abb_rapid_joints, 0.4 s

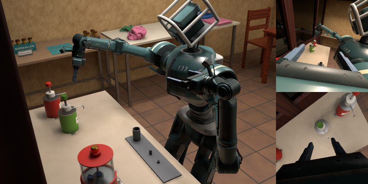R joints 93 68 -71 93 -99 100 42, 496 -424 1132, 25 -9 -96, -33 -94 0, 60. L joints 31 39 42 137 -50 88 -3, 243 216 1300, 24 -97 -7, -97 -23 -8, 110. Torso joints 432. Base. Camera 847 1059 1751, -40 -80 -44, -88 47 -5
T_ROB_R: MoveAbsJ [92.6,67.9,-70.5,93.2,-98.8,100.4,42.2], vmax, fine, tool0;
T_ROB_R: g_MoveTo 59.9;
T_ROB_L: MoveAbsJ [31.0,38.8,41.6,137.1,-49.6,88.1,-2.8], vmax, fine, tool0;
T_ROB_L: g_MoveTo 110.0;
Set_torso [432.3];
Set_base [0.0,0.0,0.0];

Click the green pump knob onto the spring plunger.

Stop;
